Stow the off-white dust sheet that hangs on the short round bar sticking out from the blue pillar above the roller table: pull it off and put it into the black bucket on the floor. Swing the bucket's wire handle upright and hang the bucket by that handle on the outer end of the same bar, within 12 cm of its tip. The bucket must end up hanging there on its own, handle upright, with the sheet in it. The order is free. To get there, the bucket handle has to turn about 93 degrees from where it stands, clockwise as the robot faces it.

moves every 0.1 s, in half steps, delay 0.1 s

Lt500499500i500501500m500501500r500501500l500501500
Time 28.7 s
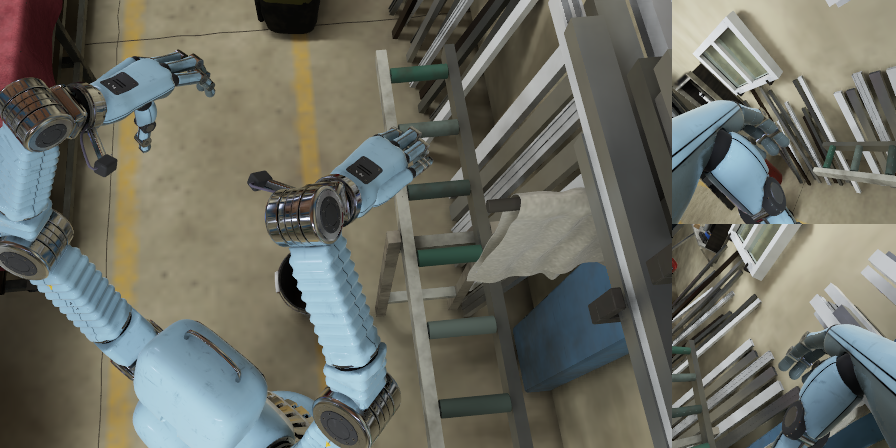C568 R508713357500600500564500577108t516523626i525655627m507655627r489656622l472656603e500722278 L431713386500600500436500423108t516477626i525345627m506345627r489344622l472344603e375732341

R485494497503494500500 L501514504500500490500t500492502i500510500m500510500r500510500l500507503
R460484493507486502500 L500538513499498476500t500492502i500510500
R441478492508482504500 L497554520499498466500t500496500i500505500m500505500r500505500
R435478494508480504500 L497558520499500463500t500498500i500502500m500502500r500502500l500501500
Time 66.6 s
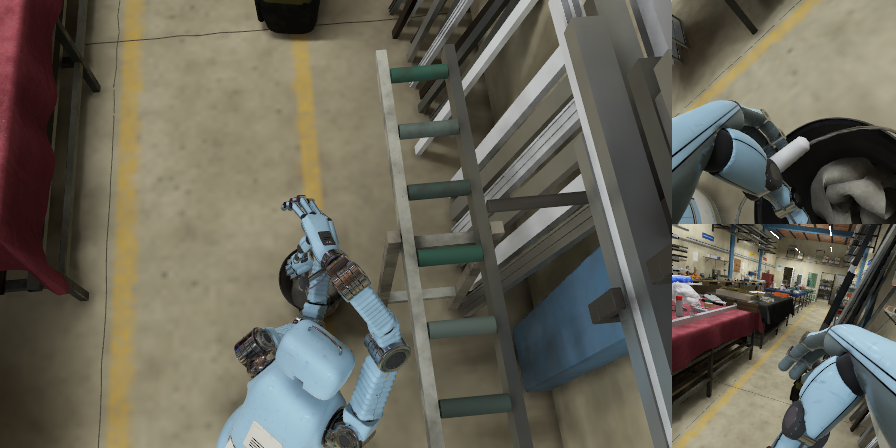C568 R464866397447585506482482597108t516523626i525655627m507655627r489656622l472656603e522901333 L461999445541591503591459507064t516451628i525371627m506370627r489369622l472367607e464999374

L504502499t500495500i500505500m500505500r500505500l500504500
L504502499501500502500t500495500i500505500m500505500r500505500l500504500
L504500499500500503500t500495500i500505500m500505500r500505500l500504500
L506500501t500496499i500505500m500505500r500505500l500504500
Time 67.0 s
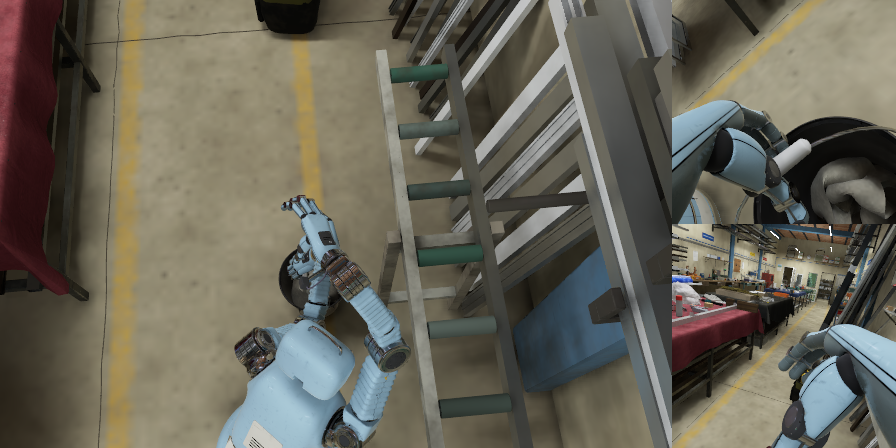C568 R464866397447585506482482597108t516523626i525655627m507655627r489656622l472656603e522901333 L462999445539592503592461507051t516445628i525378627m506376627r489375622l472372606e465999374

L504502502t500496499i500505500m500505500r500505500l500505500
L503502500501500502500t500496499i500505500m500505500r500505500l500505500
L504500499t500495499i500505500m500505500r500505500l500505500
L504502499500500503500t500495499i500505500m501505500r500505500l500505500
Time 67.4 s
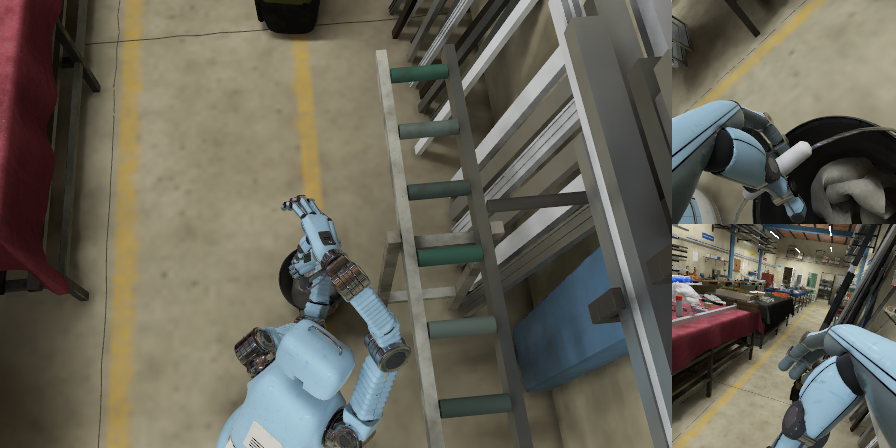C568 R464866397447584506482482597108t516523626i525655627m507655627r489656622l472656603e522901333 L463999445538592503592462507038t517438627i525384627m506382627r489382622l472378606e465999374

L506502501t500495499i500505500m501505500r500505500l500505500
L506502501t499495502i500505500m500505500r500505500l500505500
L504502499501500502500t499495500i500505500m500505500r500505500l500505500
L504502499500500503500t500495499i500505500m500505500r500505500l500505500
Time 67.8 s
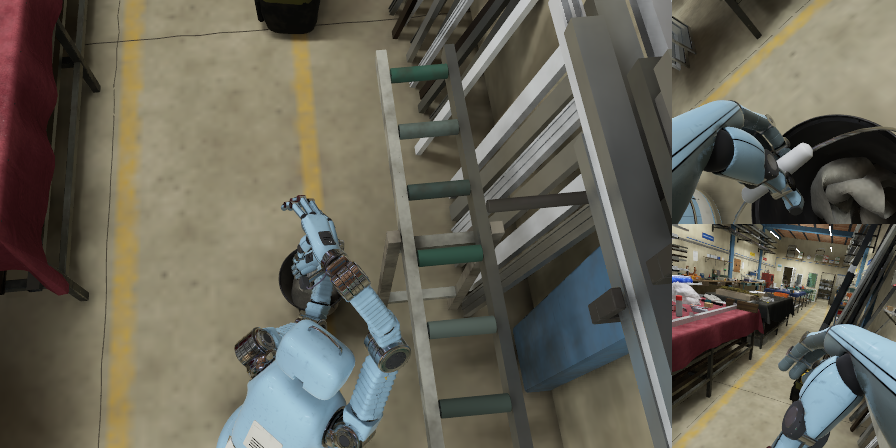C568 R464866397447584506482482597108t516523626i525655627m507655627r489656622l472656603e522901333 L464999445537593503593463507024t516430628i525390627m507389627r489388622l472385606e466999374

L503502500i500505500m500505500r500505500l500505500
L504502502i500505500m500505500r500505500l500505500
Li500505500m500505500r500505500l500505500
Lt500501502i500505500m500505500r499500500l500505500
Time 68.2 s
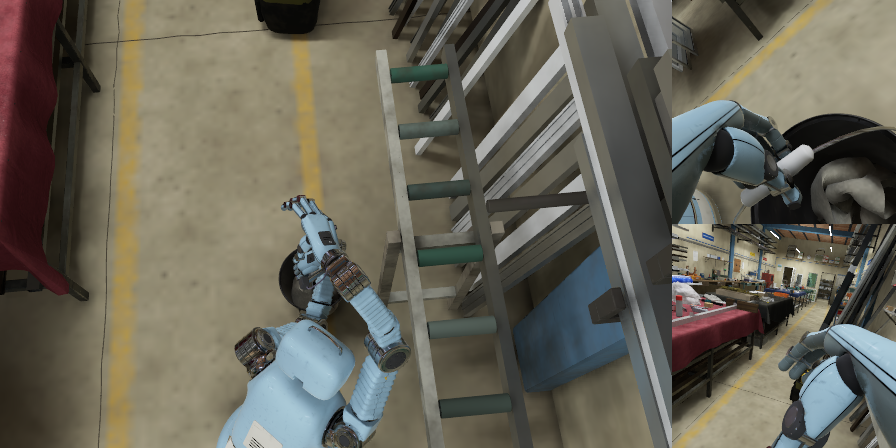C568 R464866397447585506482482597108t516523626i525655627m507655627r489656622l472656603e522901333 L465999445536593503593464508014t516426626i525396627m507395627r489394623l472391606e466999375

Lt500505501i500505500m500505500r500499500l500505500
Li500505500m500505500r500498500l500505500
Li500505500m500505500l500505500
Lt500501500i500501500m500501500l500507500
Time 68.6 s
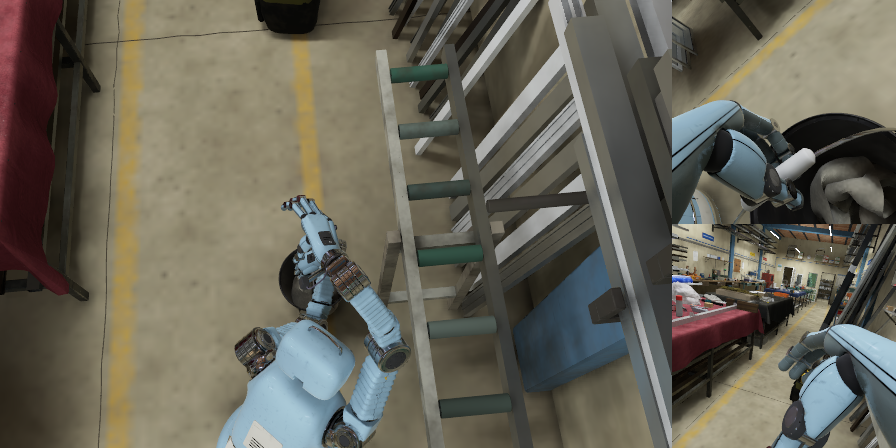C568 R464866397447584506482482597108t516523626i525655627m507655627r489656622l472656603e522901333 L465999445536593503593464508012t516430628i525402627m507401628r489393623l472398606e466999375

Lt500491498i499504499m500501499r500501500
L499496498t501483494i498508497m500503498r500503499
L499486498t502479492i498511496m499506498
L500472500t501483493m499506498r500503499l501503499
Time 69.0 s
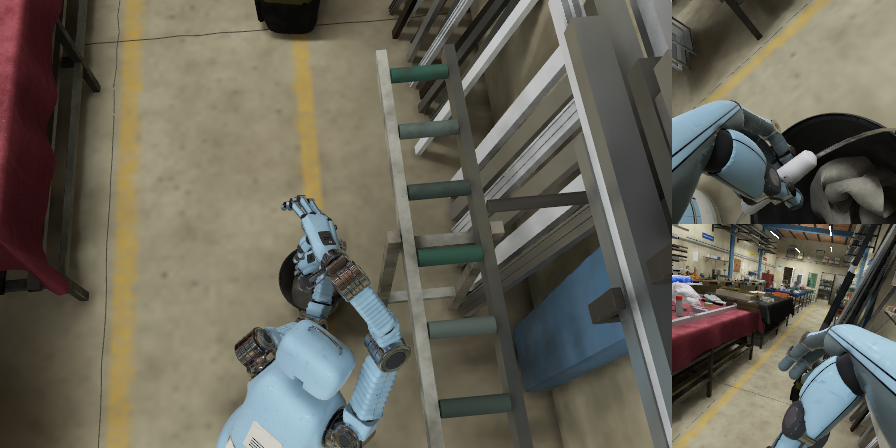C568 R464866397447584506482482597108t516523626i525655627m507655627r489656622l472656603e522901333 L465999445536593502593464507003t517423626i524405627m507402627r489395622l472402607e466999374

L501452502t501486493i498513496m499508498r500503500e524484502
L500440500501502502500m500506498e537478499
L500446507505514506500r500502500l500501500e516492498
L502462516509526511500r500503500e492508496
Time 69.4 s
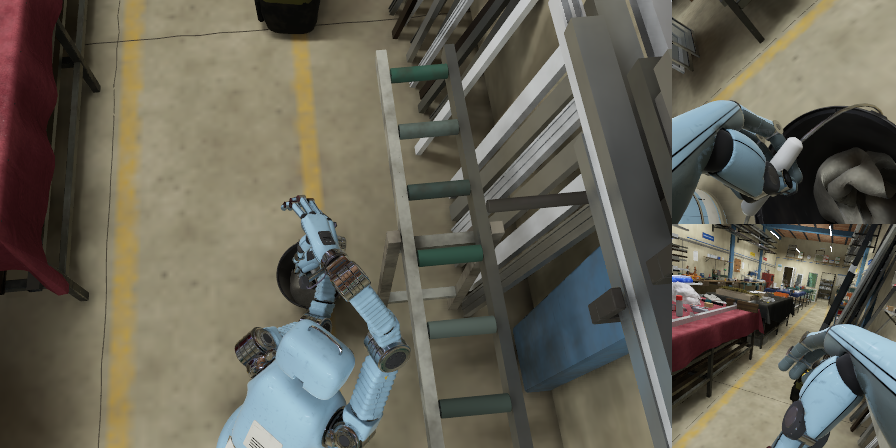C568 R464866397447584506482482597108t516523626i525655627m507655627r489656622l472656603e522901333 L465999445536593503593464505000t517415623i525408626m506407626r489398622l472404606e471999374

L502472519511532514500m500505498
L502470519511534514500r500503500
L501470517511532514500i497511496
L501470517513532513500t501489495r500503500l500502500
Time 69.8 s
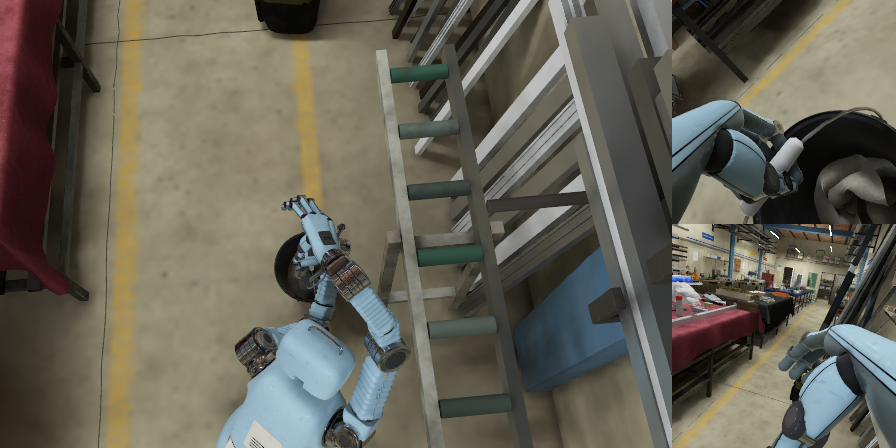C568 R464866397447585506482482597108t516523626i525655627m507655627r489656622l472656603e522901333 L465999449526596502595475479000t517416623i525408626m506409626r489400622l472404606e467999373

L501472517511532511500
L502472516511532511500l501502500
L502470516513532513500r500502499l501502500
L501470517513532513500r500502499
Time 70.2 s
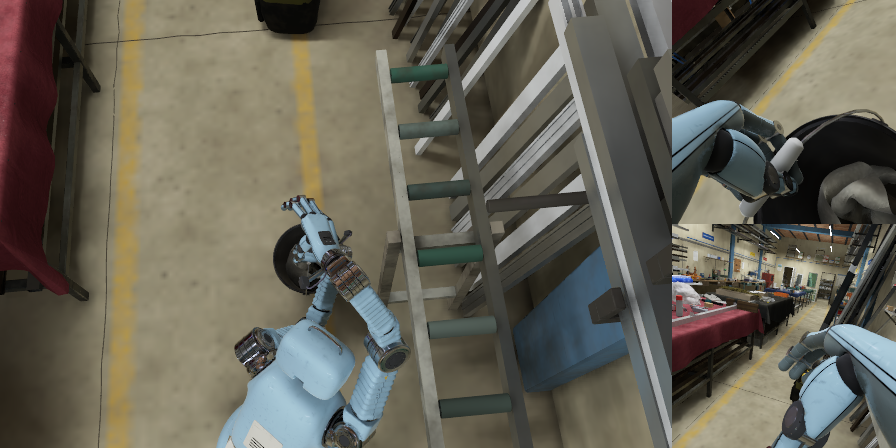C568 R464866397447585505482482597108t516523626i525655627m507655627r489656622l472656603e522901333 L465999453518598504588486455000t517416623i525409626m506409626r489402622l472405606e463999370

L501470517513532513500
L502472516511534511500r500502500
L502472516511534511500i497511496
L501470517513532513500
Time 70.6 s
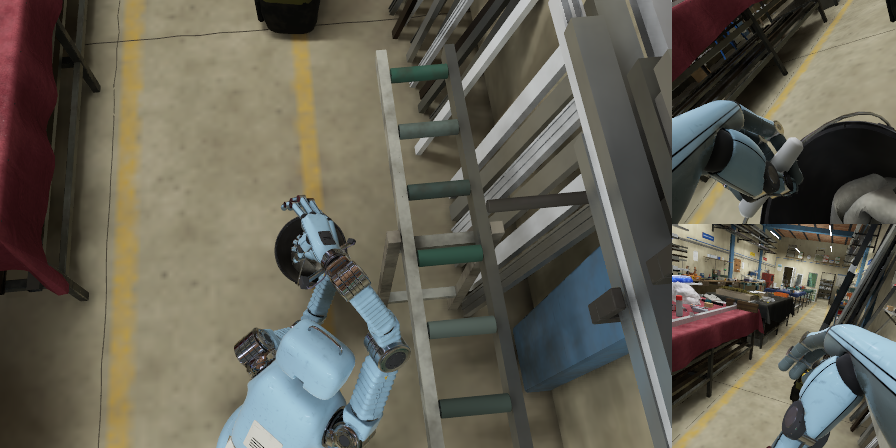C568 R464866397447584505482482597108t516523626i525655627m507655627r489656622l472656603e522901333 L465999457510599508574498433000t517416624i525409626m506409626r489404622l472406606e457999368

L501470517513532513500r500502500e454514502
L499472516511532511500e431514515
L499472516513532510500e417512526
L501472514513532510500r500501500e426508522
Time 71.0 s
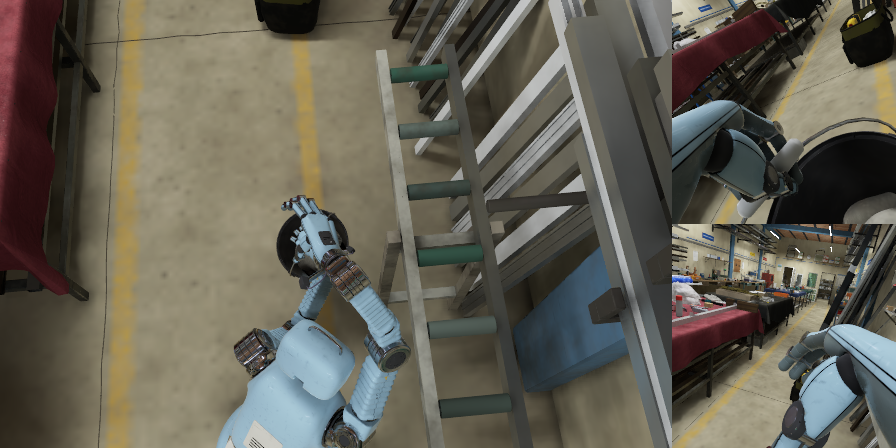C568 R464866397447584506482482597108t516523626i525655627m507655627r489656622l472656603e522901333 L465999462502599515554511417000t517416624i525409627m506409626r489405622l472406606e443999372

L501476512510526510500r500502500
L500480510508520507500e478504497
L499486506504512502500r500502499e494504492
Lr500502499e499502496
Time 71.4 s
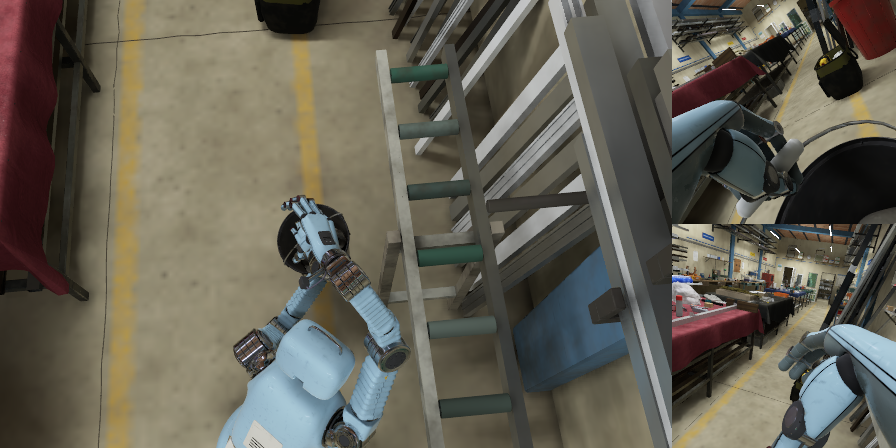C568 R464866397447584506482482597108t516523626i525655627m507655627r489656622l472656603e522901333 L465999465499598520537519409000t517416624i525409627m506409626r489407622l472406606e437999372

hold
Lr500502500
hold
hold
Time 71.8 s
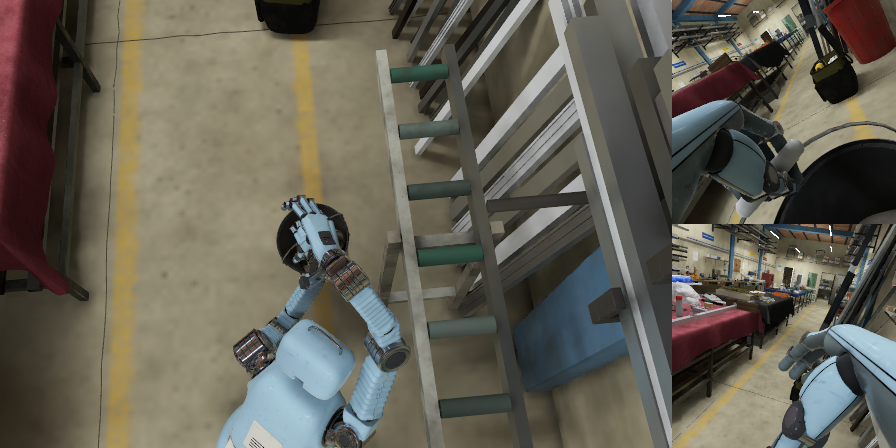C568 R464866397447585506482482597108t516523626i525655627m507655627r489656622l472656603e522901333 L465999465499598520536519409000t517416624i525409627m506409626r489408622l472406606e437999372

Lr500502500
L499494498503500500500
hold
Lr500502500
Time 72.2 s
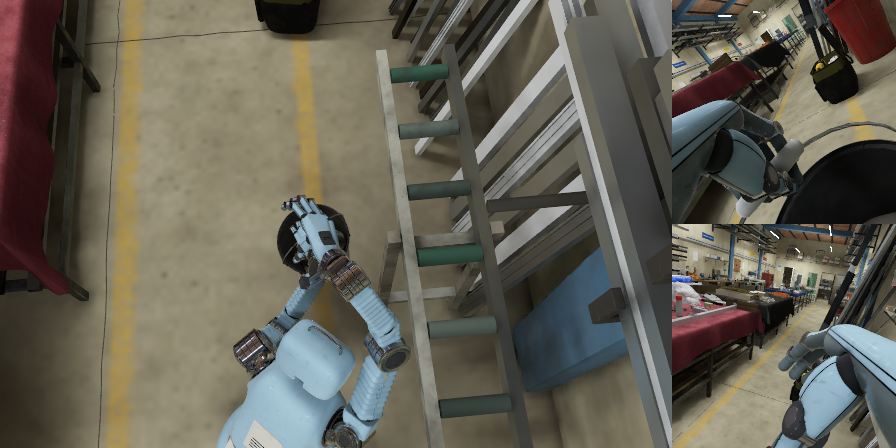C568 R464866397447584506482482597108t516523626i525655627m507655627r489656622l472656603e522901333 L465999465499598521536520409000t517416624i525409627m506409626r489409622l472406606e437999372

hold
hold
Lr500502499
R499496498 L500492500502500499500
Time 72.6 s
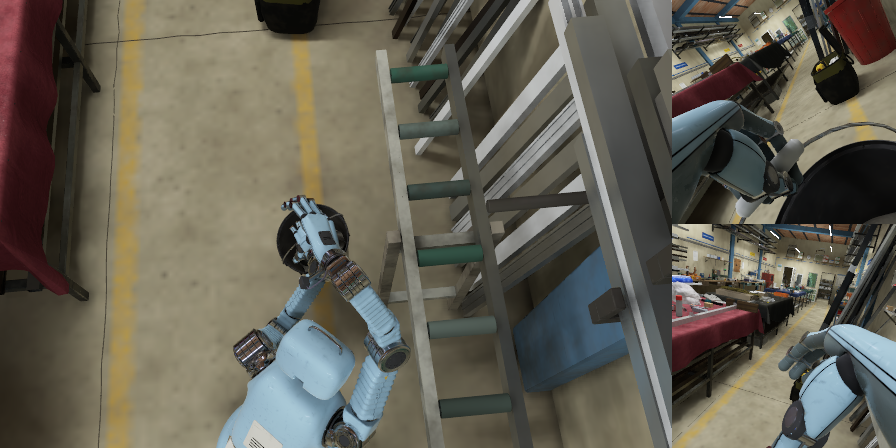C568 R464866397447584506482482597108t516523626i525655627m507655627r489656622l472656603e522901333 L465999465499598521536520409000t517416624i525409627m506409626r489410622l472406606e437999372

R498492497e498492497 L500486500e508492497
R495486494e500486493 L500478497e511486491
R497476492e497478490 L500472497e513478490
R499472496e494472489 L499468498502500499500e510472490
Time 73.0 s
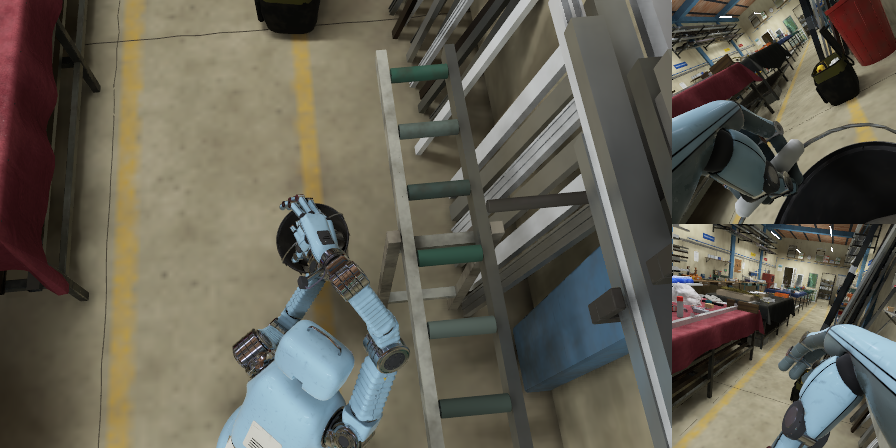C568 R463863396447584506482482597108t516523626i525655627m507655627r489656622l472656603e521898331 L465999465499598521536520409000t517416624i525409627m506409626r489411622l472406606e439999371

R499468496e493468488 L499462498e510464490
R498460494e490462487 L500458497e509458488
R498454494e485456484 L502452499e507452490
R496450495502500499500e480452480 L499446498e508450491
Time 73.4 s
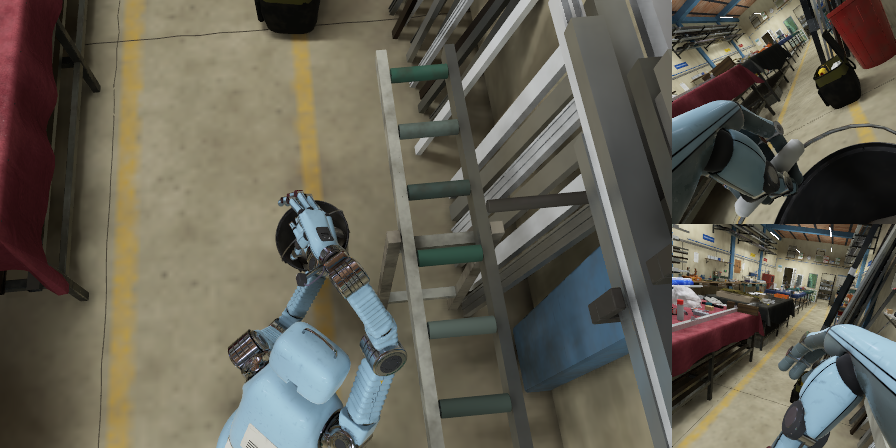C568 R463854395447585505482482597108t516523626i525655627m507655627r489656622l472656603e518889328 L465999465500598521536520409000t517416624i525409627m506409626r489411622l472406606e441999369

R499448498e475450481 L499444498502500499500e510450493
R499452498e478454484 L499448498e507450492
R498456497e482456486 L500452497e504452492
R499458498e485458487 L500456497e504452492
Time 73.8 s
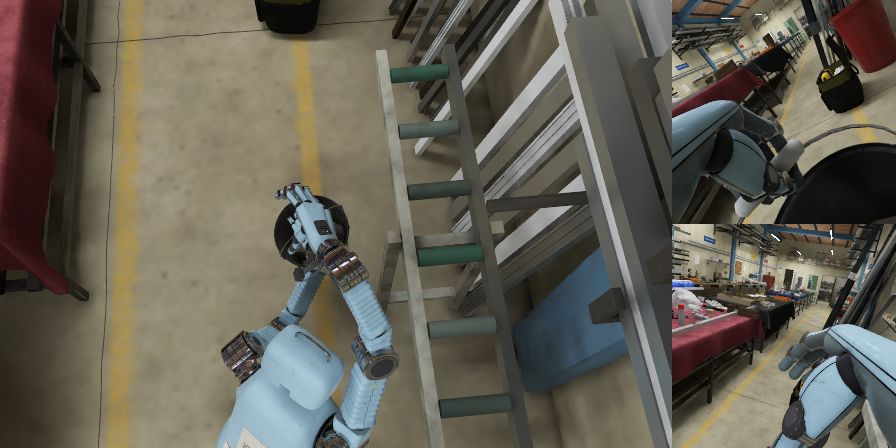C568 R462844395447585506481482597108t516523626i525655627m507655627r489656622l472656603e512878324 L465999465500598522537520409000t517416624i525409627m506409626r489411622l472406606e442999367

R500458497e487458487 L500454500e502452493
R499458496e485458487 L500454500e502452493
R500458497e479456486 L500454497r500501500e502452493
R499460498e483458488 L500456497e500454493
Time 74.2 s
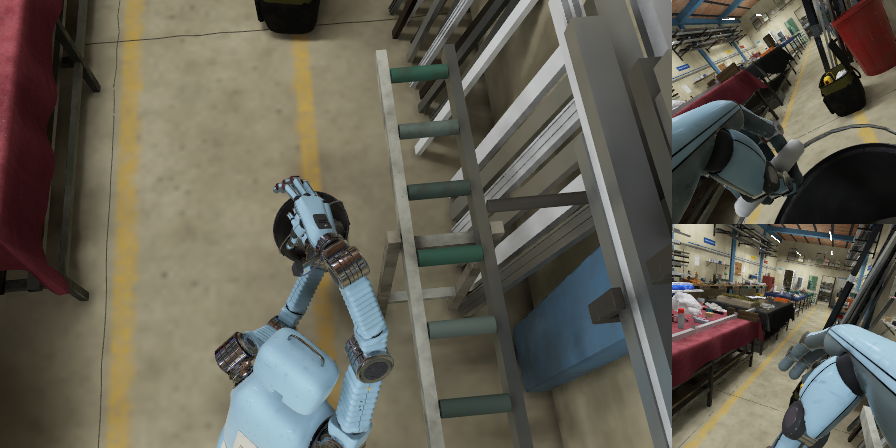C568 R463835395447585506481482597108t516523626i525655627m507655627r489656622l472656603e508868321 L465999465500598522537520409000t517416624i525409627m506409626r489411622l472406606e443999365

R498458497e480456487 L499456498e500452493
R499458498e480456487 L499456498502500499500e501452492
R500456497e475454487 L499454498e501450492
R502458499e476456488 L499454498e500450493
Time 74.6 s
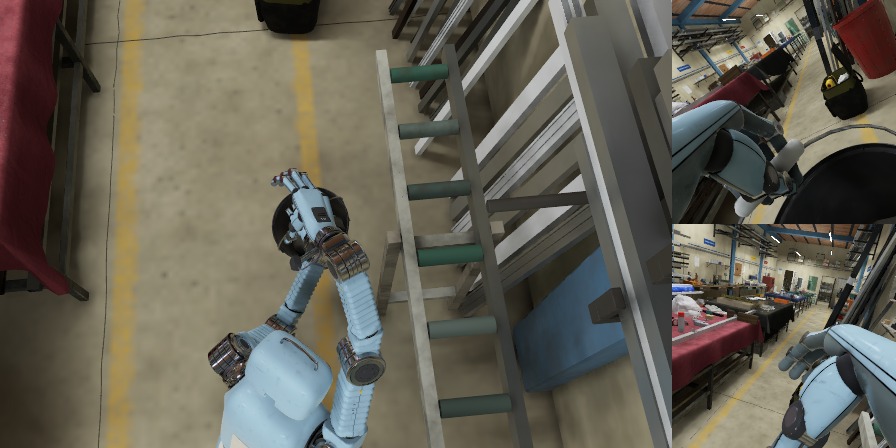C568 R462825395447585506481482597108t516523626i525655627m507655627r489656622l472656603e503858318 L465998465500598522537520409000t517416624i525409627m506409626r489411622l472406606e443997364

R499456498e463452485 L499452498e501450494
R499458498e461450485 L500454497e501450494
R499456498e455450481 L500452497e501450494
R498450494502502499500e461450482 L502452499e501448494
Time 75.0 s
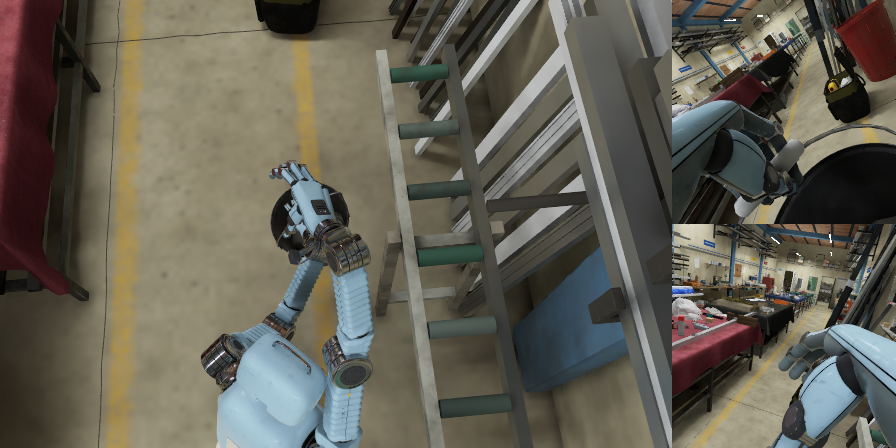C568 R462816395447585506482482597108t516523626i525655627m507655627r489656622l472656603e494847315 L465988465500598522537520409000t517416624i525409627m506409626r489411622l472406606e443986362

R489446483503500498500e478452481 L500454500e499448496
R507502502500502500500 L502498499
R502494496500500500500
Li497511495
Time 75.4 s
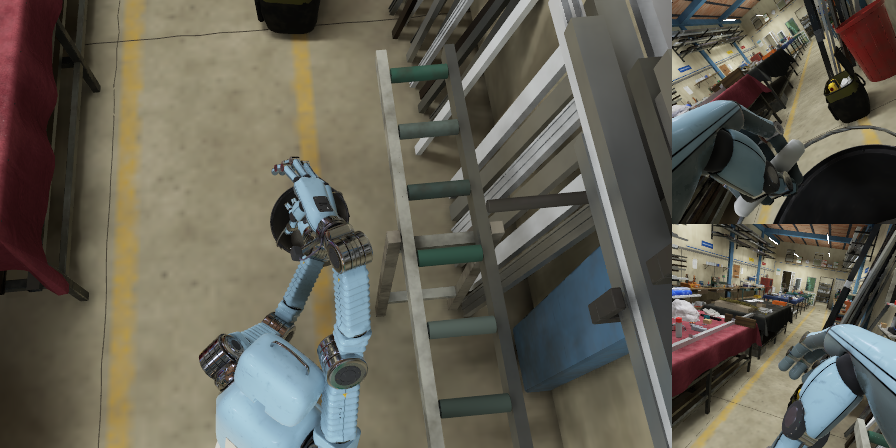C568 R463816396447584506482482597108t516523626i525655627m507655627r489656622l472656603e494846315 L465988465500598522537520409000t517416624i525409627m506409626r489412622l472406606e443985362

Li497511496r500501499l501501500
hold
hold
Lr500501500
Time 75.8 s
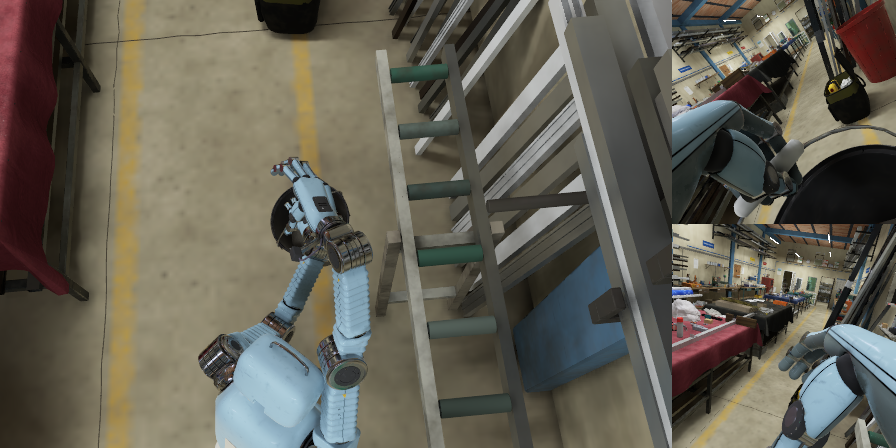C568 R463815396447584506482482597108t516523626i525655627m507655627r489656622l472656603e494846315 L465988465500598522537520409000t516416624i524409627m506409626r489412621l473406606e443985362

R496498495
Re499502498
hold
hold
